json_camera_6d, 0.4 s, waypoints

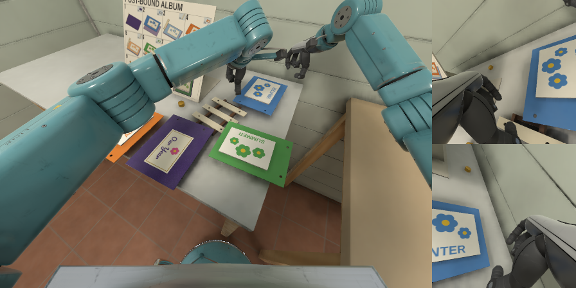R 291 -270 556, 0 58 81, -21 -80 57, 29, tips 16 17 107, 16 77 107, 6 44 74. L 62 -196 504, 0 58 81, 20 80 -57, 29, tips 16 -17 107, 16 -77 107, 6 -43 74. Base. Head 0 54. Camera 1218, 0 -58 -81
{"right": {"position": [0.291, -0.270, 0.556], "rotation": [-0.978, 0.171, -0.122, -0.210, -0.797, 0.567], "gripper": 0.029, "thumb": [0.016, 0.017, 0.107], "index": [0.016, 0.077, 0.107], "middle": [0.006, 0.044, 0.074]}, "left": {"position": [0.062, -0.196, 0.504], "rotation": [0.980, -0.163, 0.118, 0.201, 0.798, -0.568], "gripper": 0.029, "thumb": [0.016, -0.017, 0.107], "index": [0.016, -0.077, 0.107], "middle": [0.006, -0.043, 0.074]}, "base": [0.000, 0.000, 0.000], "head": [0.001, 0.948]}

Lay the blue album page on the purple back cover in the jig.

{"right": {"position": [0.290, -0.271, 0.556], "rotation": [-0.978, 0.172, -0.121, -0.210, -0.798, 0.565], "gripper": 0.029, "thumb": [0.016, 0.016, 0.107], "index": [0.016, 0.078, 0.107], "middle": [0.006, 0.044, 0.074]}, "left": {"position": [0.061, -0.196, 0.504], "rotation": [0.980, -0.163, 0.118, 0.201, 0.798, -0.568], "gripper": 0.029, "thumb": [0.016, -0.016, 0.107], "index": [0.016, -0.078, 0.107], "middle": [0.006, -0.043, 0.074]}, "base": [0.000, -0.015, 0.030], "head": [0.002, 0.948]}
